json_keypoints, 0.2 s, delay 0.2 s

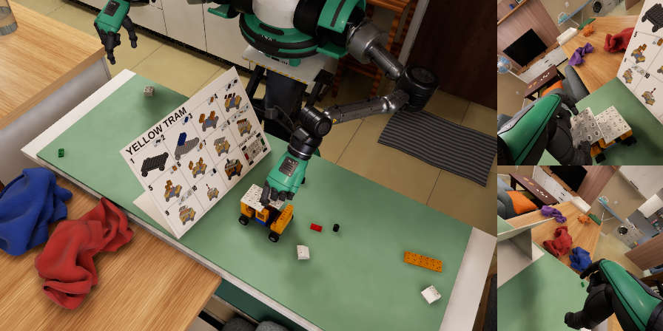R 500 -247 335, 0 0 -100, 100 2 0, 47, tips 15 4 124, 15 89 125, 6 43 74, -10 40 66, -21 39 59. L 582 292 167, -3 -10 -99, -100 2 3, 36, tips 16 -12 113, 16 -80 113, 6 -45 63, -10 -43 56, -22 -42 51. Base. Camera 1110 548 1017, -53 -33 -78, -53 84 0
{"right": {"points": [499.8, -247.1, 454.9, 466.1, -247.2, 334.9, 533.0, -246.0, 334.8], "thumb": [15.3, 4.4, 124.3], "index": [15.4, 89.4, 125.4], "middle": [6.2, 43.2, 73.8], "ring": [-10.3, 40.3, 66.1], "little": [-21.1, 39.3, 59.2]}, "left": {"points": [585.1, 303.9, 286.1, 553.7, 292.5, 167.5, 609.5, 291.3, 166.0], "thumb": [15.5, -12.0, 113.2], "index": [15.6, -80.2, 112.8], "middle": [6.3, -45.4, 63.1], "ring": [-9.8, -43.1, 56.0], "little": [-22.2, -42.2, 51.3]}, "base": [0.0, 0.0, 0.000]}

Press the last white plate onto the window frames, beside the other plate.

{"right": {"points": [499.8, -247.3, 454.6, 466.1, -247.4, 334.7, 532.9, -246.2, 334.6], "thumb": [15.5, 4.7, 124.4], "index": [14.7, 89.7, 125.3], "middle": [6.2, 43.3, 73.4], "ring": [-10.3, 40.3, 66.0], "little": [-20.7, 39.3, 59.4]}, "left": {"points": [586.1, 323.6, 246.8, 562.1, 310.7, 128.2, 602.9, 309.9, 127.0], "thumb": [16.3, -23.8, 111.0], "index": [16.9, -69.2, 109.8], "middle": [6.3, -45.5, 63.1], "ring": [-9.8, -43.2, 55.7], "little": [-21.9, -42.2, 51.3]}, "base": [0.0, 0.1, 0.000]}
